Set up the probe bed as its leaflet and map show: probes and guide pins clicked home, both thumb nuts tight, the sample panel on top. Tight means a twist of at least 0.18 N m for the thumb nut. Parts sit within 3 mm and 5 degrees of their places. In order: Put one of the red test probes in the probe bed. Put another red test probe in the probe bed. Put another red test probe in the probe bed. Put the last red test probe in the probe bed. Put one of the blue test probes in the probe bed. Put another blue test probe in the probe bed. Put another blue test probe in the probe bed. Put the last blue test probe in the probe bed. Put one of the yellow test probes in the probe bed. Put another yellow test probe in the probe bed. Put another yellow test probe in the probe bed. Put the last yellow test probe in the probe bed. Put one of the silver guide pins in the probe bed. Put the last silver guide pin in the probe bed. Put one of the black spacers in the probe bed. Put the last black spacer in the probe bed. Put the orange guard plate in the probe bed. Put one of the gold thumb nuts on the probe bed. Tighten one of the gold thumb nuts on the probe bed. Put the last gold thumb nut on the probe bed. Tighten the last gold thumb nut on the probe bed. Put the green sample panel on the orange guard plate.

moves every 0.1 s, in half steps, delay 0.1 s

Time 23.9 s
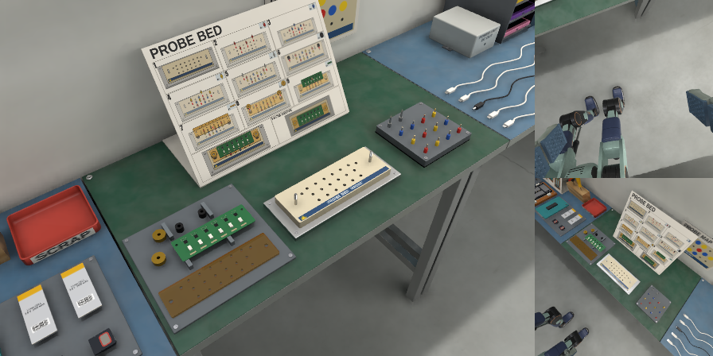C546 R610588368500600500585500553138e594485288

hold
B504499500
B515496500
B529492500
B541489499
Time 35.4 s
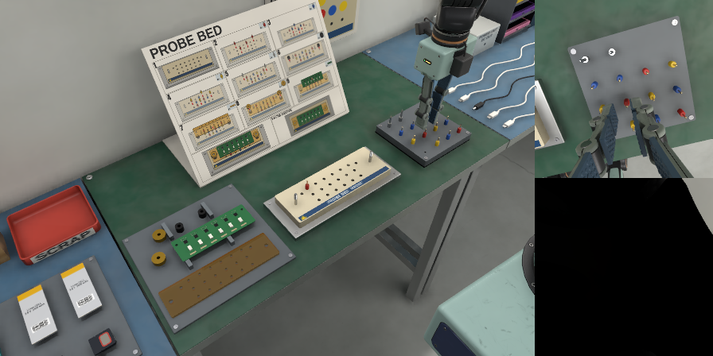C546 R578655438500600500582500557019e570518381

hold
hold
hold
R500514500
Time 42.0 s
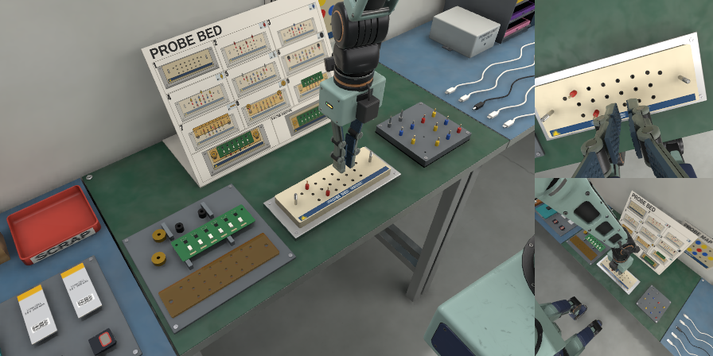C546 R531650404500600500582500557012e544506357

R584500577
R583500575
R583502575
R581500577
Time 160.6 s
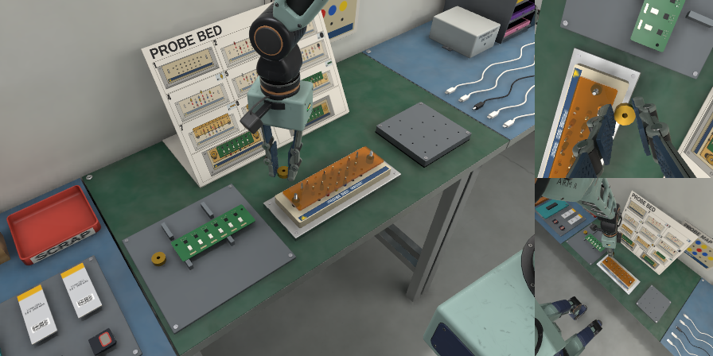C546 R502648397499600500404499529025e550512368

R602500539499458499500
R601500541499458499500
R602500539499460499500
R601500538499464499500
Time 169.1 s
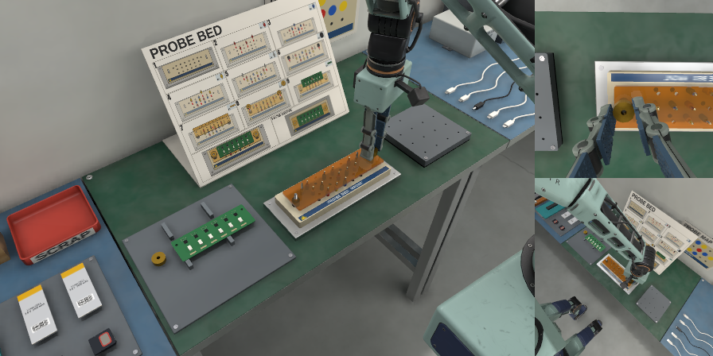C546 R545654416500600499433500425024e525522357

hold
R497496500501500501500
hold
hold
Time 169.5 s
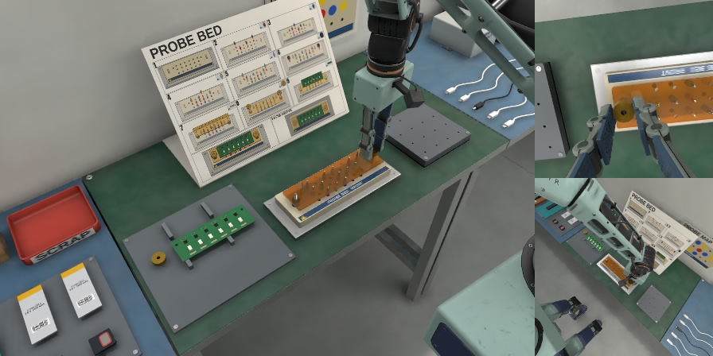C546 R545654416500600500428500431024e524523357

R497496500500498500514
R497496500500498500510
hold
hold
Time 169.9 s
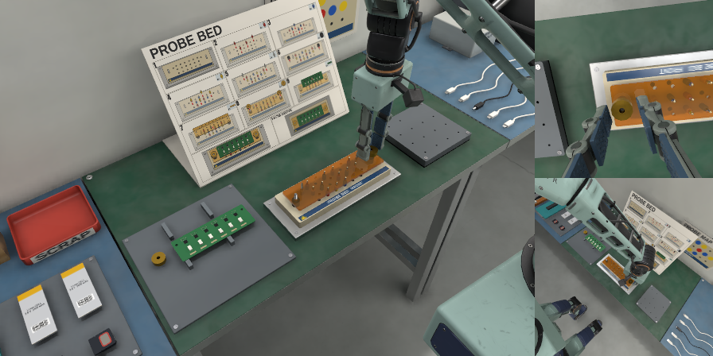C546 R544654416500600500428500430035e524523357

R501502499500496500500
R501500499500472500500
R503498500500444500500
R504494501500416500500
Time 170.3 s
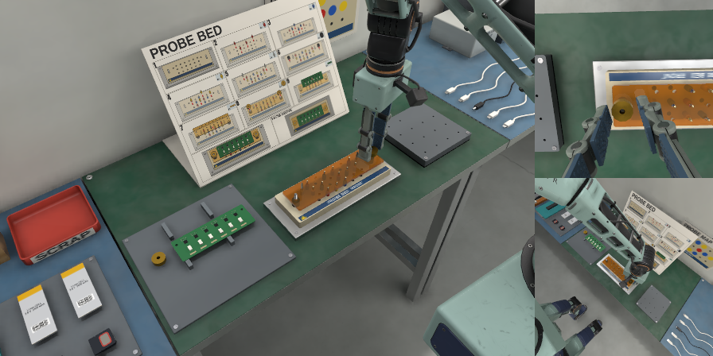C546 R544654416500600500439500421035e525522357

R501492501500398500500
R500490500500394500500e532476510
R500490500500392500500
R500496500500390500500
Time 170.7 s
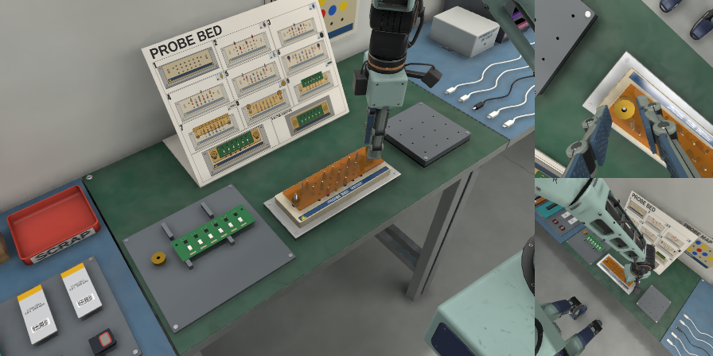C546 R545652416500600500511500401035e532517359

R500498500500390500500
R500500500499390499500
R500500500499390499500
R500500500499392501500
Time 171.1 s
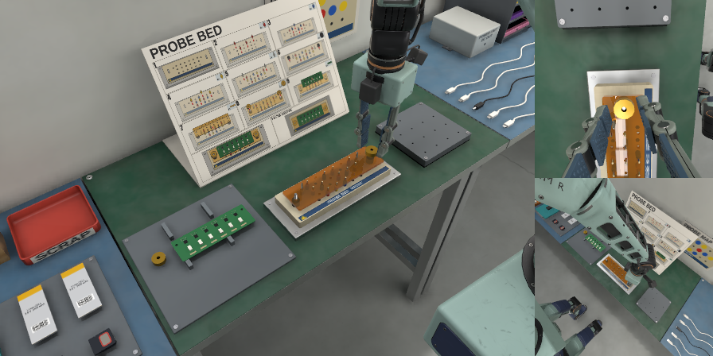C546 R545652416501600500582500442035e540512362

R500498500499394501500
R500500500500392500500
R500500500500392500500
R501500499499390501500
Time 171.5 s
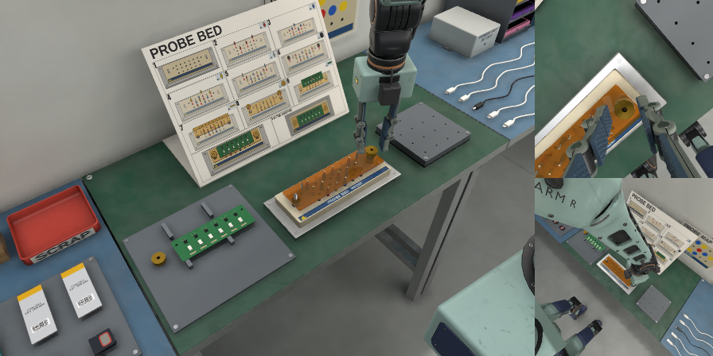C546 R545652416500600500598500521035e549510366

R500500500499390501500
R500500500500390500500e530498511
R500500500500390500500
R499500499499390499500
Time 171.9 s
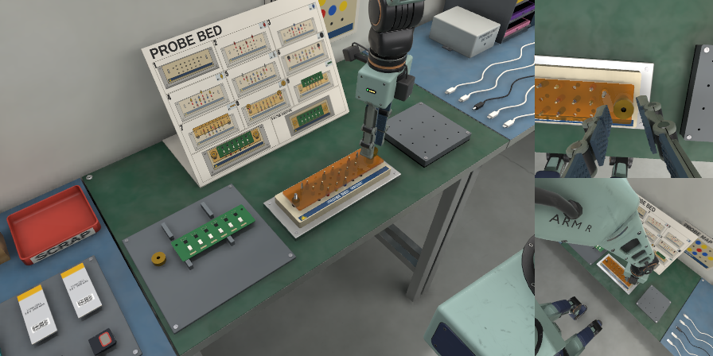C546 R545652416500600500549500587035e557508369

R500500500500394500500
R500500500500390500500
R500500500500392500500
R500500500497394500500
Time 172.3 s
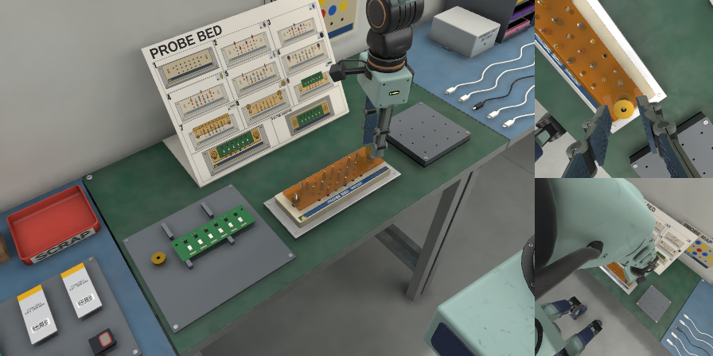C546 R545651416500600500468500595035e565508372

R500500500497390500500
R501500501500392500500
R500500500500392500500
R499500499499392501500
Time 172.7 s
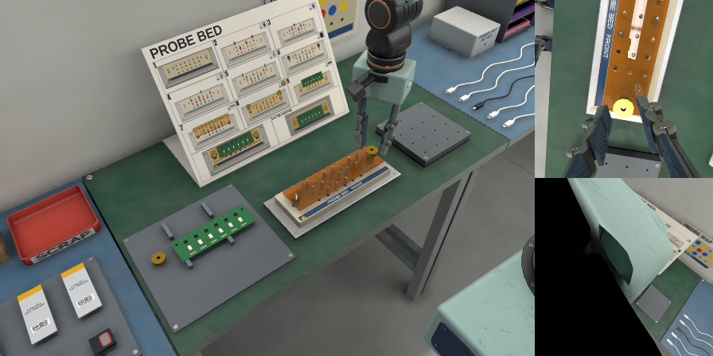C546 R545651416501600500408501540035e574510375

R500500500499392501500e536508511
R500500500499392501500
R499500499500394500500e546516515
R500502500500420500500e552520517
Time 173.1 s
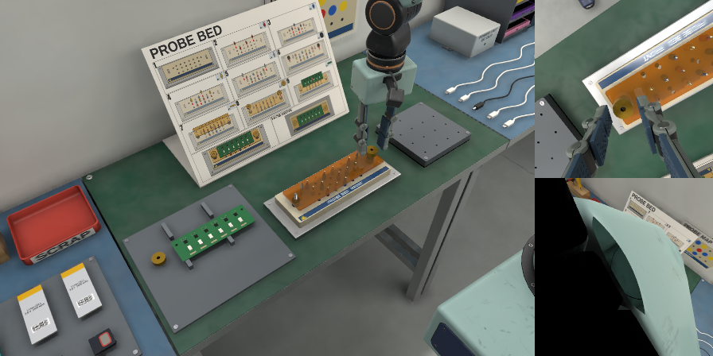C546 R544651416500600500409500459035e582512378

R501502501500448500500e547522516
R500508500499474501500
R500514500499492501500
R500512500
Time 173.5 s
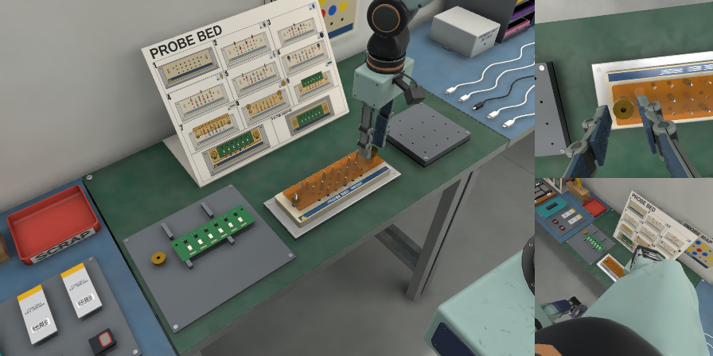C546 R544652416500600500428500430035e591516381

R500506500500500500482
hold
R500502500
hold
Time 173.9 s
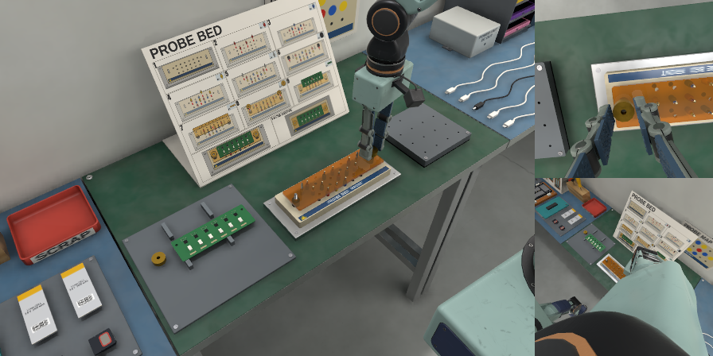C546 R544654416500600500428500430025e591517382

hold
hold
R500502500500506500500
R500502500500528500500
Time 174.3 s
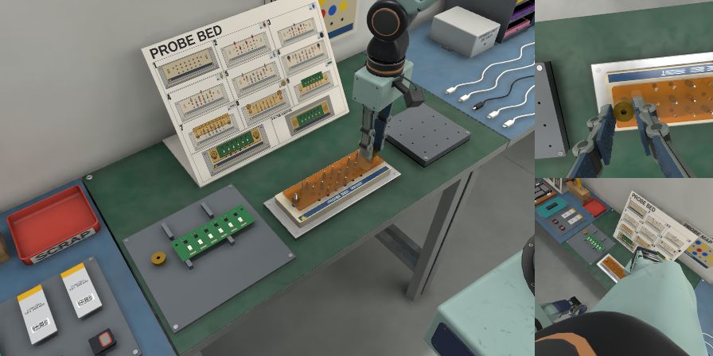C546 R544654416500600500428500431024e591517382

R500502500500556500500
R500502500501584499500
R500502500501602499500
R500502500501608499500
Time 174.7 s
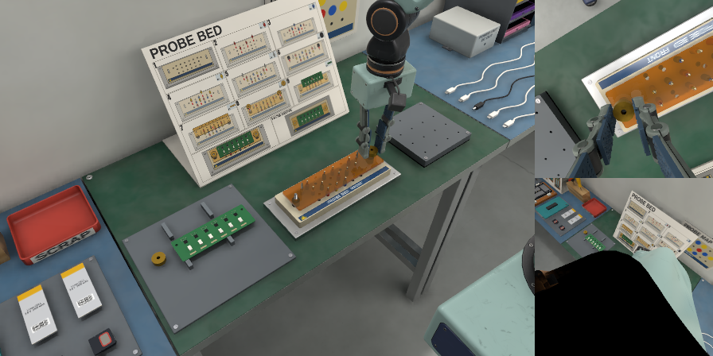C546 R544654416500600500404500473024e587515381

R499502499501610499500
R499502499501610499500
R499502499500610500500
R499502499500612500500
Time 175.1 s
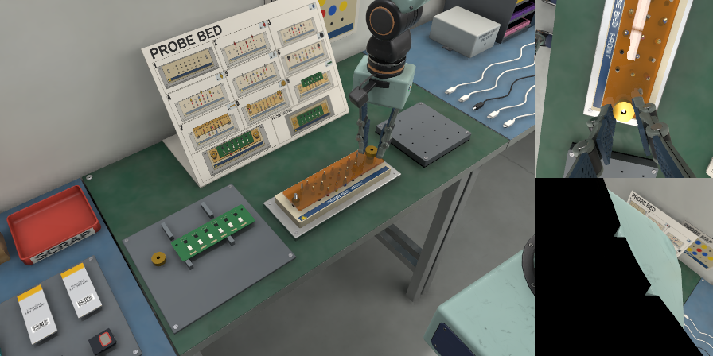C546 R545654416500600500415500553024e578512378

R499502499501610499500
R499502499501608499500
R499502499500608500500
R497502500500610500500
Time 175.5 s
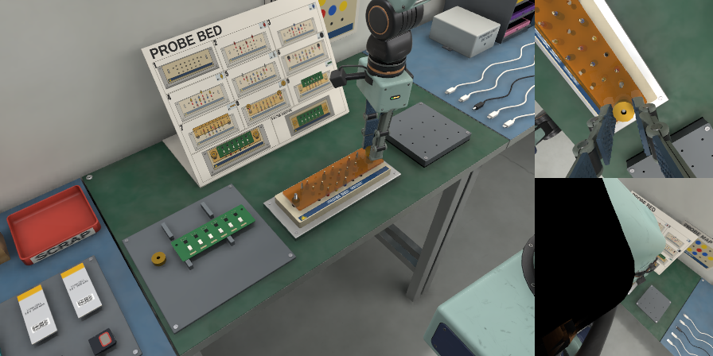C546 R545654416500600500483500599024e570510375

R497502500500610500500
R499502501500608500500
R499502501500608500500
R499502501501608499500
